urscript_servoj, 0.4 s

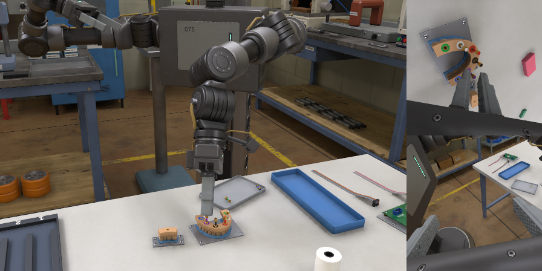R joints 76 64 -26 122 -65 51 -97, 378 -226 340, -8 90 -42, 99 13 10, 110. L joints 100 3 -126 43 -54 7 -123, 805 191 55, 51 9 -86, 85 13 52, 12. Torso joints 604. Camera 1464 377 480, -89 -26 -37, -28 96 0
servoj([1.3282, 1.1093, -0.4591, 2.1332, -1.1392, 0.8915, -1.6910]) # right
rq_move(0) # right
servoj([1.7478, 0.0551, -2.1997, 0.7418, -0.9342, 0.1222, -2.1476]) # left
rq_move(226) # left
set_torso([0.604])

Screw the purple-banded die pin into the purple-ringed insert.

servoj([1.3288, 1.1086, -0.4592, 2.1335, -1.1393, 0.8909, -1.6902]) # right
servoj([1.6729, 0.0867, -1.9040, 0.6612, -1.0613, -0.0696, -1.4397]) # left
